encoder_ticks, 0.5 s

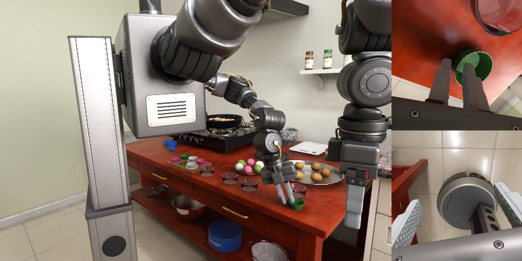R joints -18 117 -8 141 -53 -3 18, 281 -462 224, 1 1 -100, -82 -57 -1, 92. L joints 75 -10 -113 84 -54 -28 47, 451 -115 28, 25 -23 -94, 69 -64 34, 16. Torso joints 794. Base. Camera -104 -727 451, 34 91 -21, 93 -36 -4
1848,3379,1959,3655,1448,2012,2253,92,2898,1934,757,2998,1435,1733,2579,16,794,0,0,2048

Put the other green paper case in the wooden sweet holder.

1848,3379,1959,3654,1448,2013,2252,92,2888,1928,747,2975,1451,1732,2556,13,794,0,0,2048
